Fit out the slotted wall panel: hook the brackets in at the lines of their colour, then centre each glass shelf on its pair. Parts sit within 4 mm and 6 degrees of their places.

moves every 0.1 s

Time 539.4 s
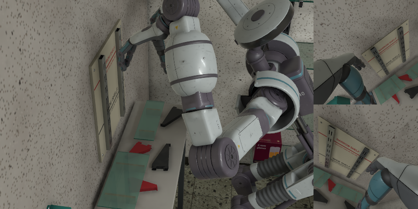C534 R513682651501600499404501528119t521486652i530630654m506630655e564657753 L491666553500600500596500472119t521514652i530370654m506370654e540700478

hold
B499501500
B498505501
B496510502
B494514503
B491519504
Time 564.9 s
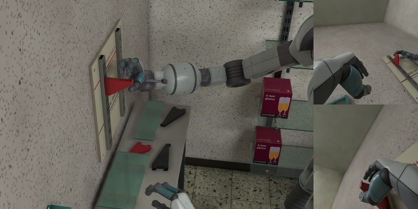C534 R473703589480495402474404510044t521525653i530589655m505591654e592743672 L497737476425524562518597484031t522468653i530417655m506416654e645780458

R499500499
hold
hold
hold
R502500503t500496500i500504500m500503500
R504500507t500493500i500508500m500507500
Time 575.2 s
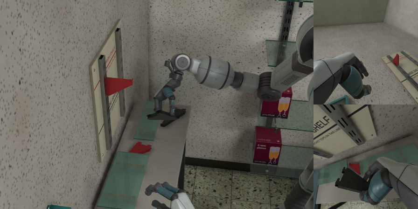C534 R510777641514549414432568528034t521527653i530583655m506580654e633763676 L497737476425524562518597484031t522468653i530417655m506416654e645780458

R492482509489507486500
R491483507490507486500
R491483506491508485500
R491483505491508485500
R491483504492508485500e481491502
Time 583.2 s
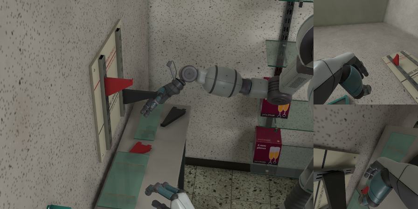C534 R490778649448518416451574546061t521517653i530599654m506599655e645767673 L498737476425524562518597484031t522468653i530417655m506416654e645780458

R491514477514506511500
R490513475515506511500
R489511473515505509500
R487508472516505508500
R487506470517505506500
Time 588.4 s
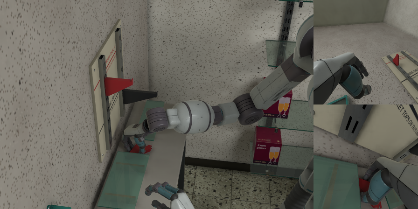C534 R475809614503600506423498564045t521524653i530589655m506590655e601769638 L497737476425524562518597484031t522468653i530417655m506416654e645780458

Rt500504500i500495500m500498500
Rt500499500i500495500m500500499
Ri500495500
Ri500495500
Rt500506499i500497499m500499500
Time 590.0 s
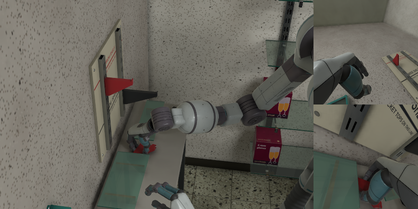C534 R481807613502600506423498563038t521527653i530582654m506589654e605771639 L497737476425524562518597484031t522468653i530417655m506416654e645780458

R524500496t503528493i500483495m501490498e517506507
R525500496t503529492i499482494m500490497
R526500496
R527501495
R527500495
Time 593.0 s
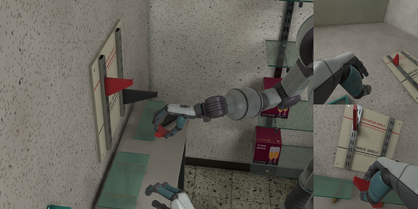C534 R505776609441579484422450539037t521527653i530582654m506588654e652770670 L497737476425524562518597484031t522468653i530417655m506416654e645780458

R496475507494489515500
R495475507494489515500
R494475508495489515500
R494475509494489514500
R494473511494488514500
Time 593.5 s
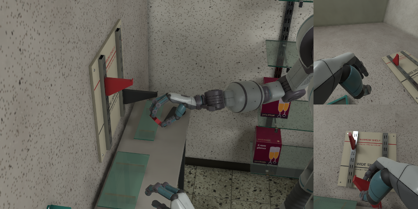C534 R501762612428559464431434530037t521527653i530582654m506588654e658766677 L498737476425524562518597484031t522468653i530417655m506416654e645780458

R494473511494488514500
R494473512494488514500
R494472512494487513500
R493471514494487513500
R493470515494487513500
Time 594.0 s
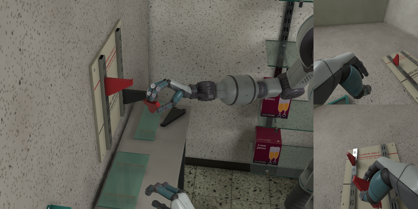C534 R498746618427537442442422523037t521527653i530582654m506588654e658764679 L498737476425524562518597484031t522468653i530417655m506416654e645780458

R493471516494487513500
R492470517494486513500e479499500
R492470518495486512500e475497502
R492470519495486511500
R492468521496486511500
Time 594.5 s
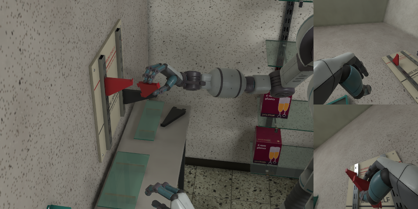C534 R494729626438515423456412518037t521527653i530582654m506588654e646762681 L497737476425524562518597484031t522468653i530417655m506416654e645781458

R491468523496485511500
R490469524497484511500
R489470525498484511500
R488470526499485510500
R487472525499485509500
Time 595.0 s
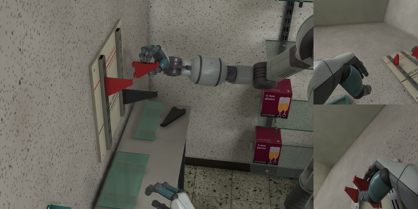C534 R490712638461501408470405512037t521527653i530582654m506588654e626753686 L497737476425524562518597484031t522468653i530417655m506416654e645781458

R486476523500486508500
R485481519501488506500
R485487515501493503500
R486491511
R491495507501500500500t502526494i500484496
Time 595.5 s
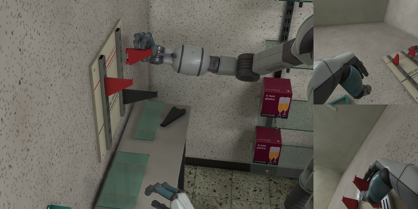C534 R483703648477498403477403508037t521527653i530582654m506588654e607743686 L497737476425524562518597484031t522468653i530417655m506416654e645781458

Rt502520496i500488497m500492498
hold
hold
R496500501500501501500
R492501502
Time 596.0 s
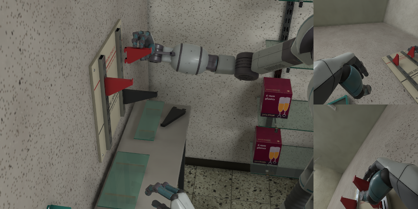C534 R482702649476499403478403507038t522527653i530582654m505588654e605742686 L498737476425524562518597484031t522468653i530417655m506416654e645781458

R491501502
R492500501
R493499501
R493499501
hold
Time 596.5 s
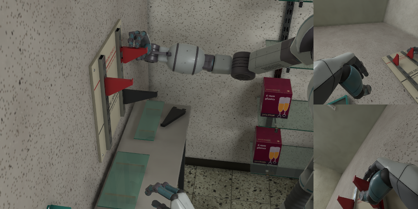C534 R478702650476498403478403507038t522527653i530582654m505588654e601740684 L497737476425524562518597484031t522468653i530417655m506416654e645781458

R498500500
hold
hold
R497500501
R494500501
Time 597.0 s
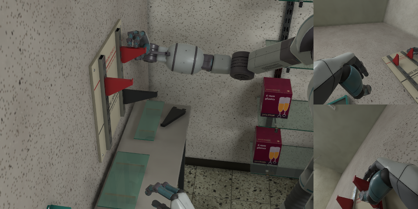C534 R476702650476499403478403507038t522527653i530582654m505588654e600740684 L498737476425524562518597484031t522468653i530417655m506416654e645781458

R494500501
R497501500500500499500e498502496
R498504500t500522495e500504496
R498508500499501499500t500525494i499486496m501491497e501504497
R499510500t501528493i499484495
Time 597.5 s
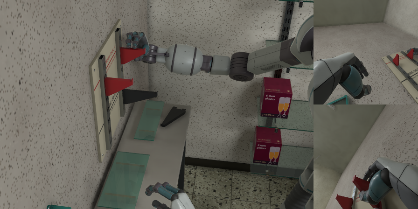C534 R476704650475498403477403508038t522527653i530582654m506588654e599740682 L498737476425524562518597484031t522468653i530417655m506416654e645781458

R499509500t501529492i500483495m501490496
R501505500500500500500
R502502500m500489496
R502502500
hold
hold
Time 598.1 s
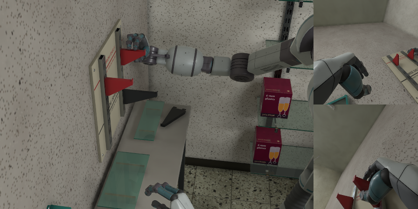C534 R476705650475498403477403508037t521528653i531583655m506589654e600741682 L497737476425524562518597484031t522468653i530417655m506416654e645780458

R500501500501500501500t501521495i499486496m500491497
R498500500t500507499i500495499m500497499
Rt500499500i501500500m500501500
Ri500501500
Rt499500500m500501500
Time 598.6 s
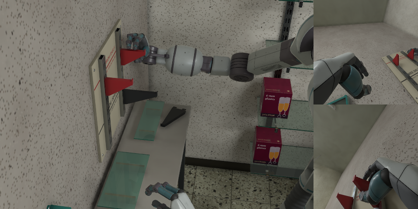C534 R476705650475498403478403507041t522526653i531584655m506591654e599741682 L498737476425524562518597484031t522468653i530417655m506416654e645781458

Rt499500500i500501500m500501500
Rt499498500i500503500m500503500
Rt499494500i500509500m500507500
Rt499490499i499513499m500509500
Rt500493500m500507500
Rm500503500
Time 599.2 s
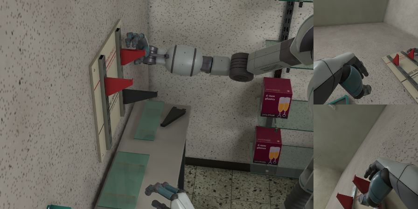C534 R476705650475499403478403507061t521517653i530597654m506600654e599741682 L497737476425524562518597484031t522468653i530417655m506416654e645780458

Rt500502500i500499500m500499500
R501500503t500503500i500500501m500499500
R503500506t500506500i500498501
R508500511t500501500i500499500
R512501515m500496500
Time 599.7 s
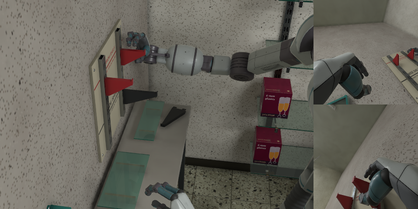C534 R477705652475499403478403507057t521521653i530597655m506600654e600740683 L497737476425524562518597484031t522468653i530417655m506416654e645780458

R513503514498502499500t500504500i500497500m500498500
R512505510496506498500t500499500i500499500m500499500
R511508504494510495500t500499500i500501500m500499500
R511508502493514493500i500501500
R512509500492516492500
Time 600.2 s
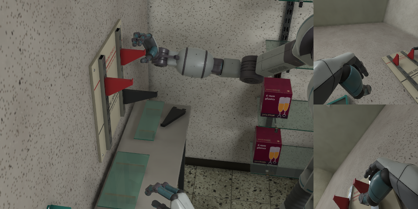C534 R483708657462494408473405517056t521520653i530596655m506597654e615747686 L497737476425524562518597484031t522468653i530417655m506416654e645780458

R513511500493516492500
R513513499494516492500
R513514499494516491500
R513517499495517491500
R513517499496517490500
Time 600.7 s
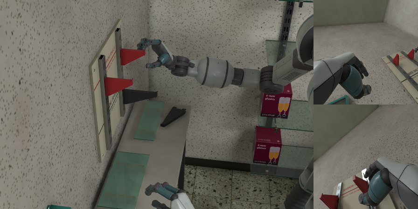C534 R488715657436493424466413536056t521520653i530596655m506597654e639760682 L497737476425524562518597484031t522468653i530417655m506416654e645780458

R513517500497516490500
R513518500498515489500
R513520501499515489500
R514520502499516488500
R514521502500516488500
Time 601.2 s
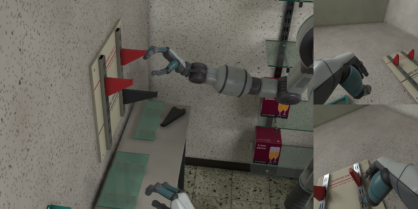C534 R494725659417506445461422549056t521520653i530596655m506597654e658769673 L497737476425524562518597484031t522468653i530417655m506416654e645780458

R513521503500515488500
R513522504500514487500
R513523505501514487500
R513524506502514487500
R513524507502514486500e517504489
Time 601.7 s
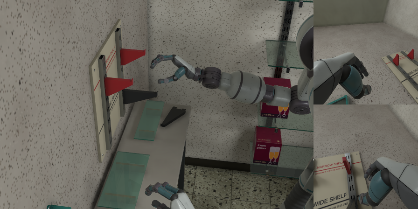C534 R501738662409528468458431558056t521520653i530596655m506597654e670774662 L497737476425524562518597484031t522468653i530417655m506416654e645780458

R513523508502513486500e515501495
R513524509502513485500e513501495
R513525510501512485500
R513525511502512485500
R514526512502512484500
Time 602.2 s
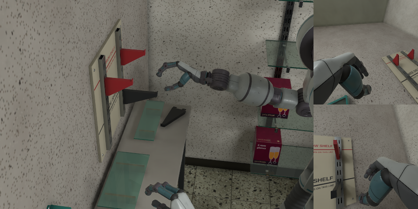C534 R509752668415552489455440567056t521520653i530596655m506597654e676775659 L497737476425524562518597484031t522468653i530417655m506416654e645780458

R514525512502512484500
R514525513501512484500e499500500
R513527514501511484500
R513526515501511484500
R514526515501511483500
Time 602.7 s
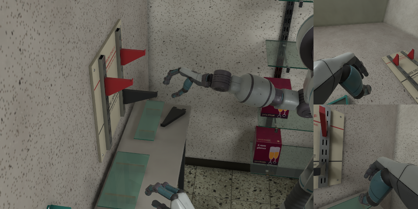C534 R517767676432573506454452575056t521520653i530596655m506597654e676776658 L497737476425524562518597484031t522468653i530417655m506416654e645780458

R514525515500511483500
R513524516500511483500e487501502
R513525516499511483500e485501503
R513525517499511483500
R513524516498511483500
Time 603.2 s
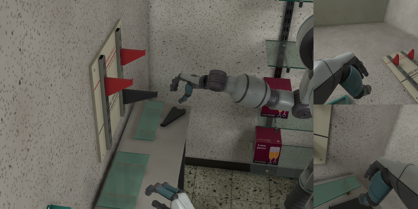C534 R526781685459590516458466584056t521520653i530596655m506597654e670777658 L497737476425524562518597484031t522468653i530417655m506416654e645780458

R512522515497510483500
R511521514496510484500
R509520513495510485500
R507516510495510487500
R505512507495508488500e477500500
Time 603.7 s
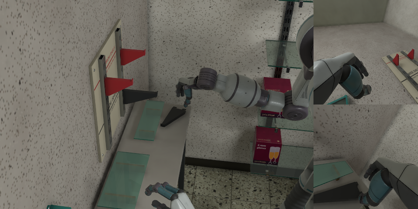C534 R533792691488598514467483593056t521520653i530596655m506597654e659778657 L497737476425524562518597484031t522468653i530417655m506416654e645780458

R503510505495507491500e481499501
R501508504496505493500
R501505501498503496500
hold
R501500500
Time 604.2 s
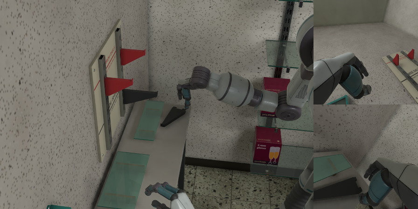C534 R535795693499600509473491596056t521520653i530596655m506597654e653778657 L497737476425524562518597484031t522468653i530417655m506416654e645780458

hold
R500501500t500501500i500499500m500499500
R499505499499500499500t500504500i500495500m500496500
R498510497498500498500t500505500m500495500
R498518498497500498500i500496500m500495500
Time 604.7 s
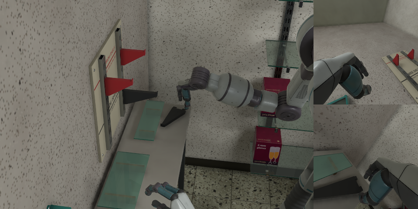C534 R534797692500600507473493596049t521523653i530592655m506593654e652778656 L497737476425524562518597484031t522468653i530417655m506416654e645780458

R499524499496500499500t500504500i500497500m500499500
R500525501497500499500t500499500i500499500
R500520501t501500500i500499500m500499500
R500513500t501506499i500496499m500497499
R500508500t500501500i501500500m500501500
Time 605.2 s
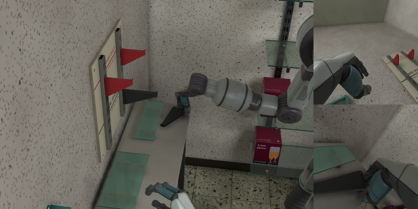C534 R534808692502600503473497596043t522526653i530589654m506590654e653779653 L497737476425524562518597484031t522468653i530417655m506416654e645780458

R500503500i500501500m500500501
Rm500500501
Rm500499500
hold
Rm500498500
R500501500t499503500i500496500m500495500
R500500501t499506500i500493500m500492500
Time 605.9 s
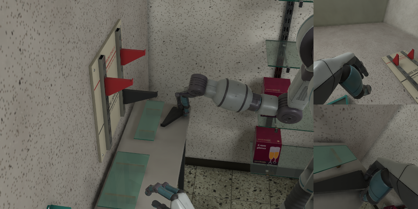C534 R534808692502600503473497596040t522528653i530589654m506588655e653779653 L498737476425524562518597484031t522468653i530417655m506416654e645780458

R500499501t500509500i500490500m500495500
Rt500503500i500496500m500495500
Rt500503500i500496500m500495500
Rt500504499i500496499m500498499
R500500500t501511498i500493498m500498499
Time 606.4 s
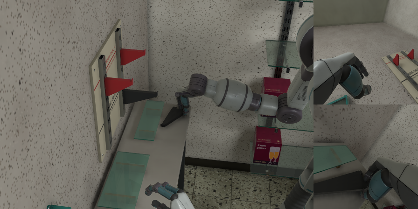C534 R534808692502600503473497596026t521534653i530581655m506579654e653779653 L497737476425524562518597484031t522468653i530417655m506416654e645780458

Rm500499499
Ri500492498m500498499
hold
R500499499500497500500t501507498m500498500
R500499498500493500500t501509498
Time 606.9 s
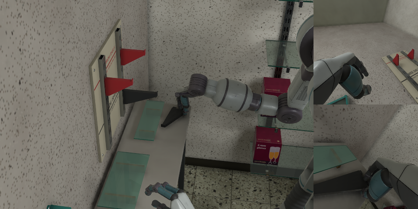C534 R534808692502600504472497596023t521536653i530580654m506578653e654779654 L497737476425524562518597484031t522468653i530417655m506416654e645780458

R500499497500488500500t501510498i499491498m500498500e513494514
R500499497499485500500
R500499496499482500500t502512497i500489497m500497499
R500500496499481501500
R500500496499483501500
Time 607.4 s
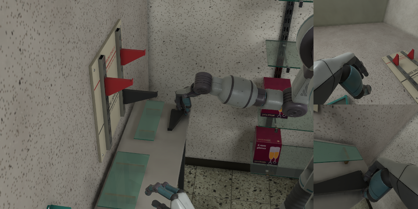C534 R534808690501600503446498584022t521536653i530580655m506577654e661775662 L497737476425524562518597484031t522468653i530417655m506416654e645780458

R500500496499485500500t501510498i499491498
R499499497500488500500m500499500
R500500498500491501500t501509498i500492498
R500500499499495501500t501507498i500493498
R500500499499498500500t501504499i500495499m501500500
